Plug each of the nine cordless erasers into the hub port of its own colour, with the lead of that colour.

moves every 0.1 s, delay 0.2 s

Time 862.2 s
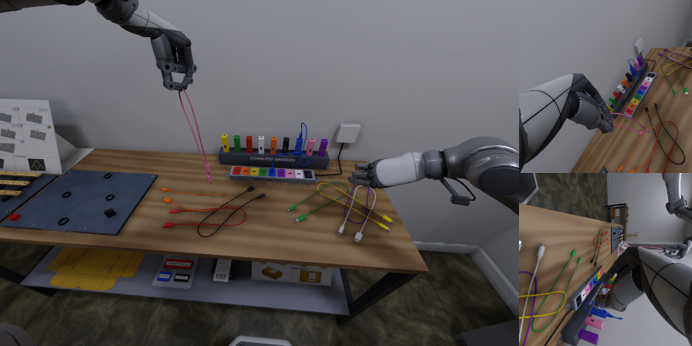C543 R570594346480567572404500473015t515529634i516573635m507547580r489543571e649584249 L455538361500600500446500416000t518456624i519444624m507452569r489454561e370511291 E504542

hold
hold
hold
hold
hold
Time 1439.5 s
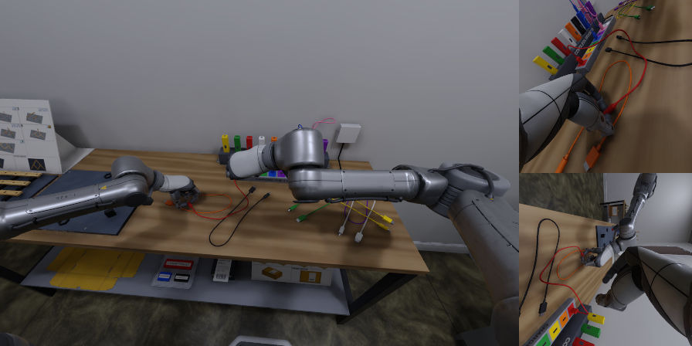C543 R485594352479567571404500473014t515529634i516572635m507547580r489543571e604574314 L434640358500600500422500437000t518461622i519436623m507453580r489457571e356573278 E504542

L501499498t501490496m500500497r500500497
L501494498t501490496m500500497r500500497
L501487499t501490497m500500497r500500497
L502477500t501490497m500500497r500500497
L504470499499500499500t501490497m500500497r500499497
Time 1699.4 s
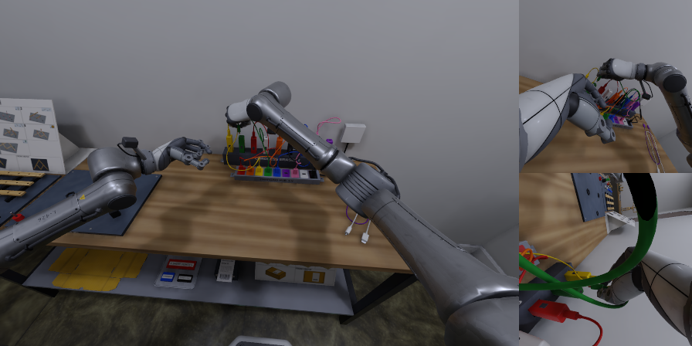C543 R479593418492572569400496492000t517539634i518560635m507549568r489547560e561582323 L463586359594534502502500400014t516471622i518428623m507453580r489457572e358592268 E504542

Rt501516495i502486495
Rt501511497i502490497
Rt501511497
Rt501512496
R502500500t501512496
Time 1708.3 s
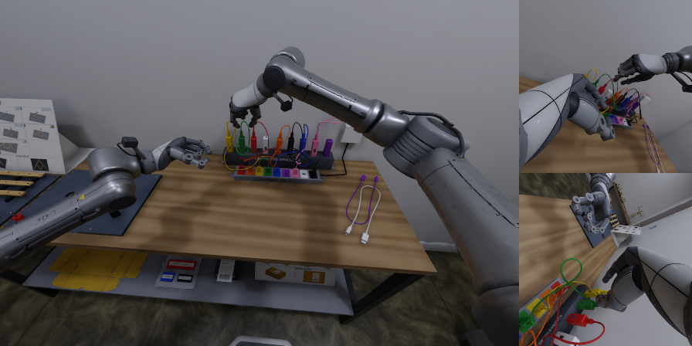C543 R491578390492589544401497487015t515528634i517573636m507547580r489543571e587556324 L463586359594534502502500400007t517466622i518432623m507453580r489457571e358592268 E504542

R548495464507493501500e555506473 L506501498502503502500r500500501
R550496465507493501500 L513502496505507505500
R552498467507493502500 L519502495507511508500
R553499469507493502500 L521502494509513509500
R553501471507493501500 L521502494510514510500
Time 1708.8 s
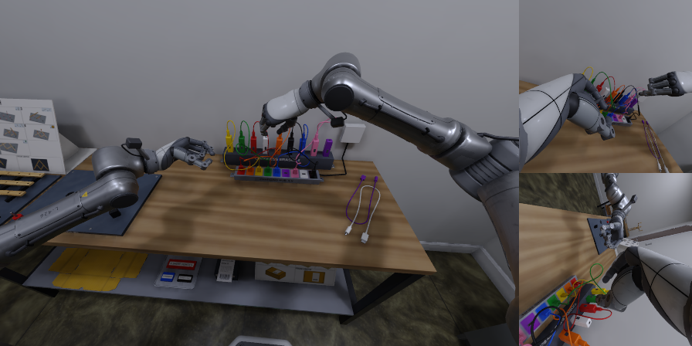C543 R515575372483582555403497475015t515528634i517573636m507547580r489543571e617561309 L467587358592540496493506400007t517466622i519432624m506453580r489457572e358588272 E504542

R554501472506494501500 L521503495510515510500
R554502473506494501500 L520502495510514510500
R555503474506494501500 L519502495510514510500
R555505475505495501500 L518502494510514511500
R555505477505495501500 L518501495510514511500
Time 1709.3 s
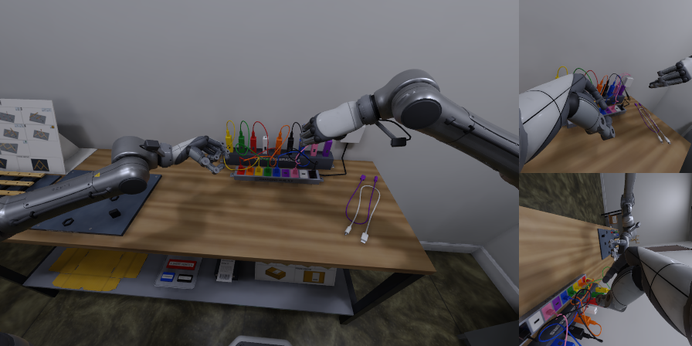C543 R541576359475574563406498465015t515528634i517573636m507547580r489543571e639562284 L476590355580557482466519408007t517466622i519432624m506453580r489457572e359576284 E504542

R555505478504495501500e525492448 L518502495510514510500
R554506479504496501500 L518502495510515510500
R547505483503497500500 L518502494510515510500
R538504486502497500500 L518501494510514510500
R528503490502498500500 L517502495510514510500
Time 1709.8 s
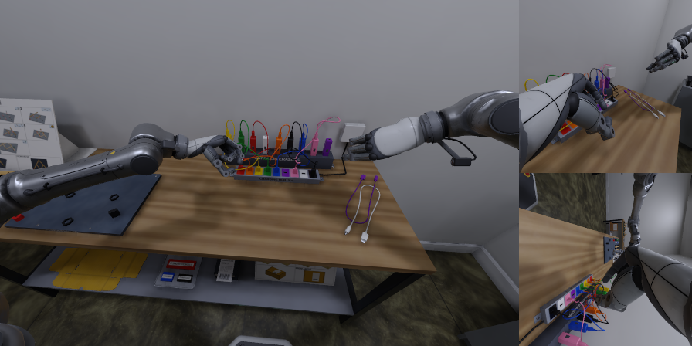C543 R569578349469568567409500458015t515528634i517573636m507547580r489543571e651558258 L485592352561575475438526426007t517466622i519432624m506453580r489457572e365570296 E504542

R520502493 L517502495510514510500
R510501496 L518502494510514510500
L517502494509514510500
R500500499 L517502494510514510500
L518502493510514510500
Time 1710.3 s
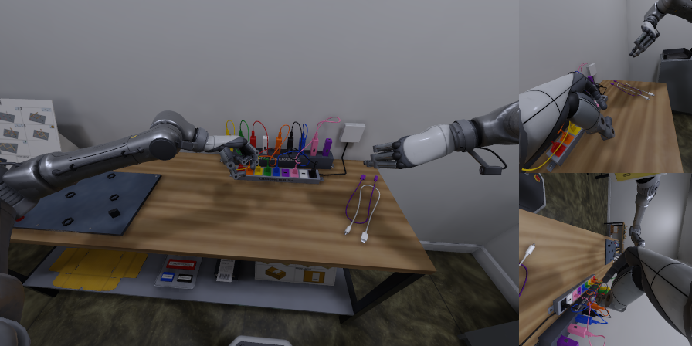C543 R576579347468567567410500456015t515528634i517573636m507547580r489543571e653557250 L494594350540588476417524449007t517466622i519432624m506453580r489457572e374568307 E504542

L518502493510514510500
L519502493510514510500
L519502493510514510500
L520503492510514510500
L520504491510514510500
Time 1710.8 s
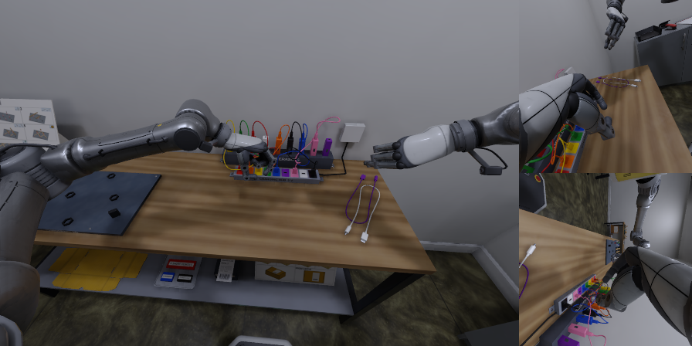C543 R576579347468567567410500457015t515528634i517573636m507547580r489543571e653557250 L502596348521597484405516472007t517466622i519432624m506453580r489457572e386565318 E504542

L520504491510514509500
L518503493509512508500
L515502494507510507500
L511502495505507505500
L508501495503505503500
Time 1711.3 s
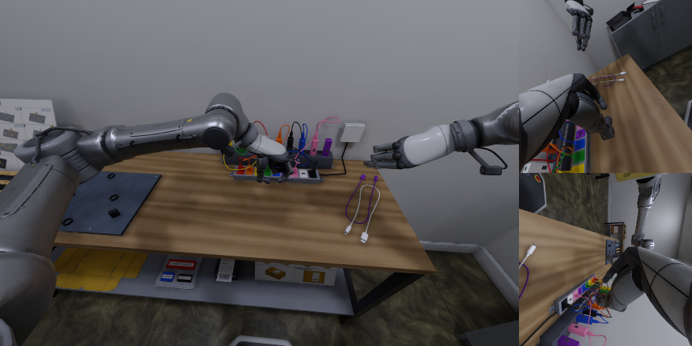C543 R576579347468567567410500457015t515528634i517573636m507547580r489543571e653557250 L511598345503600497400503496007t517466622i519432624m506453580r489457572e399561327 E504542

L504501497502502501500
hold
L499499499
L499499499500500500500
L499499499
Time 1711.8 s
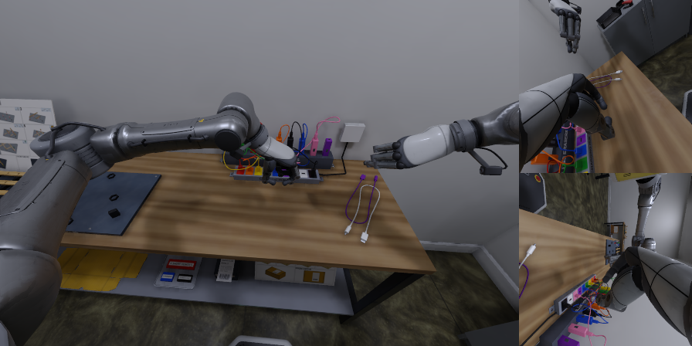C543 R576579347468567567410500456015t515528634i517573636m507547580r489543571e653557250 L513599344500600500400500500007t517466622i519432624m506453580r489457572e403560328 E504542

hold
R498499499 L498499499
L497499499
hold
hold
L499499499
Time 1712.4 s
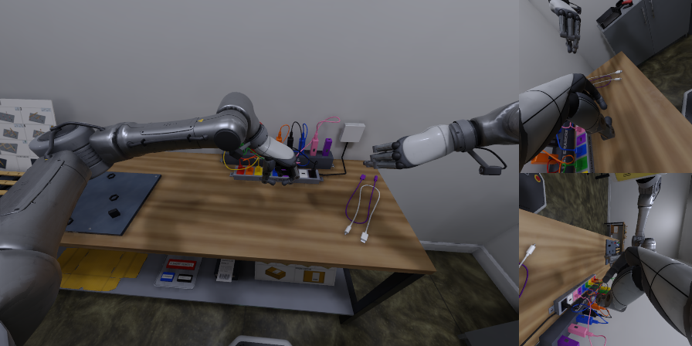C543 R576579347468567567410500456015t515528634i517573636m507547580r489543571e653557250 L513599344500600500400500500007t517466622i519432624m506453580r489457572e402560328 E504542

hold
B500497500
B500487500
B500473500
B500459500
R505500498 B499448500
B499441500
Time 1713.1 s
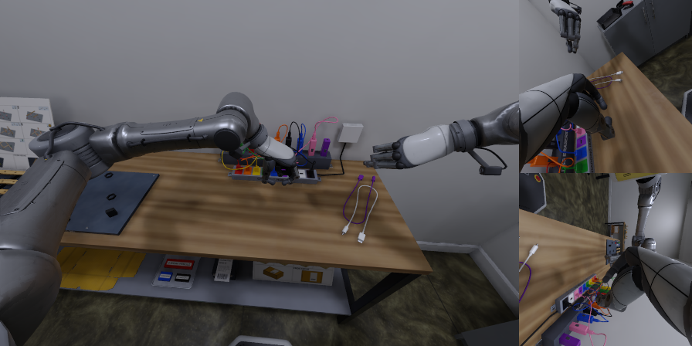C543 R576579346468567567410501457015t515528634i517573636m507547580r489543571e657557250 L513599344500600500400500500007t517466622i519432624m506453580r489457572e407560328 E504542

B500438500
B500439500
B500444500
B499453500
B500465499
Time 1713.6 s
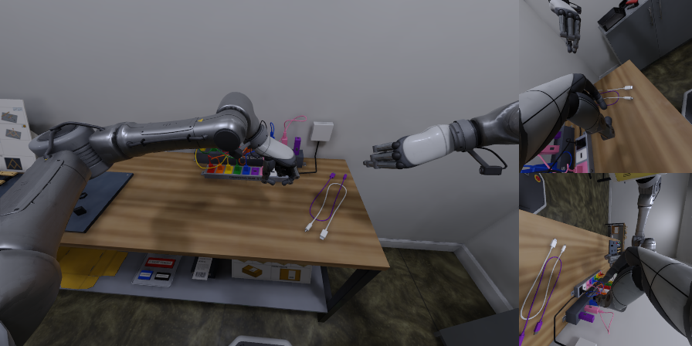C543 R575579347468567567410500456015t515528634i517573636m507547580r489543571e655557250 L513599344500600500400500500007t517466622i519432624m506453580r489457572e405560328 E504542

B500478499
hold
hold
hold
hold
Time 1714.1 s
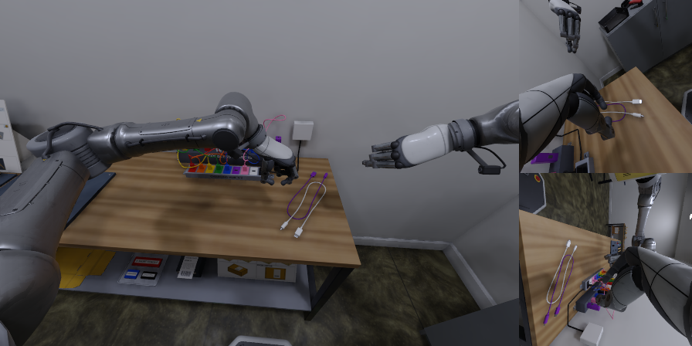C543 R574579347467567567410500456015t515528634i517573636m507547580r489543571e652557251 L512599344500600500400500500007t517466622i519432624m506453580r489457572e401560328 E504542

hold
hold
hold
hold
L503509500500499500500
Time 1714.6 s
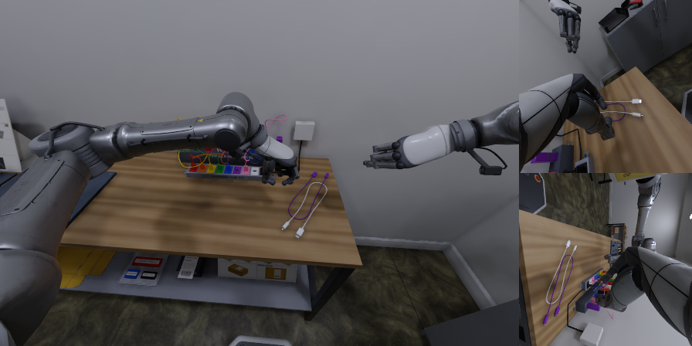C543 R575579346468567567410500456015t515528634i517573636m507547580r489543571e653557250 L513599344500600500400500500007t517466622i519432624m506453580r489457572e402560328 E504542

L508520502500498500500
L514531504500497500500
L516537506500495499500
L517540506500494499500
L515540505501495500500
